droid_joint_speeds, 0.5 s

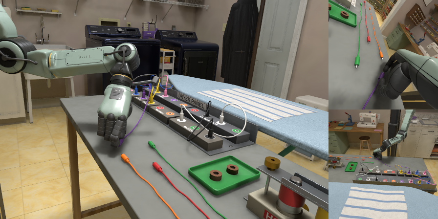R joints 107 23 76 -38 -103 86, -191 -475 7, 2 6 -100, -93 37 0, 14, tips 23 33 129, 23 79 131, 8 52 90, -13 48 79. Torso joints 684. Base. Camera -851 -402 329, 91 -28 -31, -28 -96 6

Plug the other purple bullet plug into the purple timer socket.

[0.00, 0.00, 0.00, 0.00, 0.00, 0.00, 0.94, 0.001, 0.008, -0.004, 0.001, -0.015, -0.005, 0.000, -0.001, -0.007, 0.000, -0.001, -0.006, 0.000, 0.000, 0.000, 0.000]
